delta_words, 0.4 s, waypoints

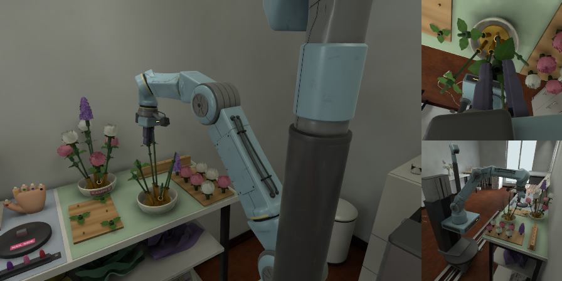R -223 312 843, -10 99 -11, 48 14 87, 13. Base. Camera 534, 0 35 94, 100 0 0

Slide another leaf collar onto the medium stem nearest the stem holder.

R right 2 down 21 near 5 tipaway 0 close 13 B500500500
